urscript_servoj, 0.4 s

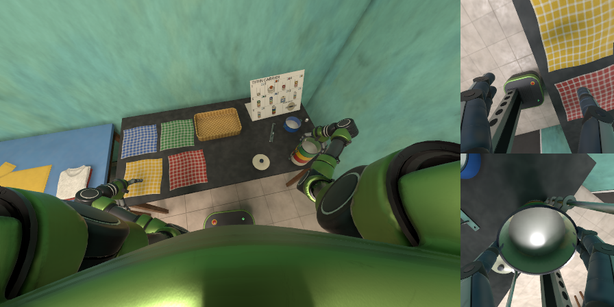R joints 45 21 73 38 -92 96, 487 -540 186, -4 -1 -100, -75 -66 4, 111, tips 0 -64 146, 12 64 148, -12 65 147. L joints 61 -10 114 40 -95 105, 298 471 204, 0 0 -100, 94 -35 0, 126, tips 0 75 145, 12 -74 147, -12 -74 147. Torso joints 818. Base. Camera 93 -6 1002, 43 -5 -90, -11 -99 0
servoj([0.7889, 0.3686, 1.2781, 0.6626, -1.6138, 1.6799]) # right
rq_move(30) # right
set_thumb([0.000, -0.064, 0.146]) # right
set_index([0.012, 0.064, 0.148]) # right
set_middle([-0.012, 0.065, 0.147]) # right
servoj([1.0713, -0.1761, 1.9830, 0.6947, -1.6579, 1.8341]) # left
rq_move(0) # left
set_thumb([0.000, 0.075, 0.145]) # left
set_index([0.012, -0.074, 0.147]) # left
set_middle([-0.012, -0.074, 0.147]) # left
set_torso([0.818])
set_base([0.000, 0.000, 0.0000])

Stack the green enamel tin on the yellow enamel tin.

servoj([0.7882, 0.3678, 1.2795, 0.6627, -1.6158, 1.6819]) # right
rq_move(18) # right
set_thumb([0.000, -0.067, 0.146]) # right
set_index([0.012, 0.068, 0.147]) # right
set_middle([-0.012, 0.069, 0.147]) # right
servoj([1.0714, -0.1761, 1.9840, 0.6949, -1.6588, 1.8345]) # left
set_base([0.000, 0.000, 0.0002])
